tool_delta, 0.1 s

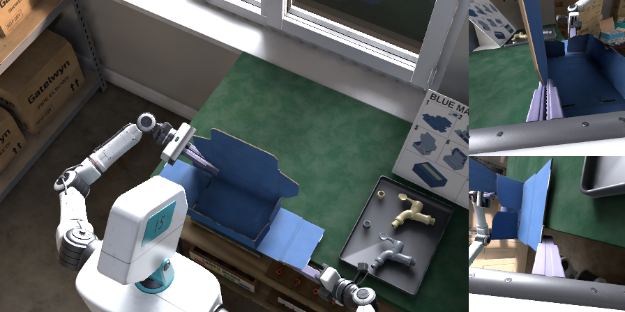R 125 1826 738, -65 48 60, 42 87 -24, 0. L -117 1753 1036, 82 34 -45, -49 1 -87, 3. Base. Camera 2549, -3 85 53, 100 3 0

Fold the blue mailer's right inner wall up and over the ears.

R499469508501499500500 L500504509499500499498 B500500500
